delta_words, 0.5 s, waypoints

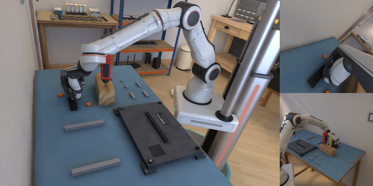R -245 534 759, 0 100 0, -73 0 69, 0, tips 24 54 155, 26 77 157, 9 61 105, -14 57 93, -30 55 84. Base. Camera 1345, 7 52 85, 99 -13 0

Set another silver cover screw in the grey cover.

R up 4 near 1t501506497i501495497m500500490r500500493l501501493 B500500500
